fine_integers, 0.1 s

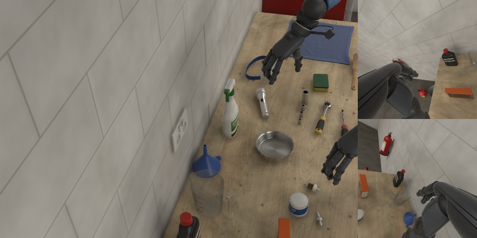R 338 -459 502, 0 0 -100, 100 0 0, 85, tips 18 -1 124, 29 106 124, 6 95 125, -17 98 123. L 429 -50 515, 0 0 -100, -100 0 0, 96, tips 17 13 122, 29 -106 123, 6 -107 125, -18 -107 121. Camera 1152 614 1579, -27 -67 -69, -89 44 -8
33792,-45892,50162,-22187,-22191,5,8528,1845,-118,12413,2905,10594,12350,560,9526,12550,-1714,9794,12252,42934,-4975,51470,22220,-22203,-39,9600,1690,1262,12197,2906,-10599,12348,560,-10692,12458,-1799,-10698,12101

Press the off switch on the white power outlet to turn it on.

33805,-45898,50177,-22202,-22204,0,4754,2245,3282,12313,2905,10593,12351,560,8026,12450,-1614,8294,12352,42953,-4973,51483,22217,-22207,-21,9600,1690,1262,12197,2906,-10599,12348,560,-10692,12458,-1799,-10698,12101
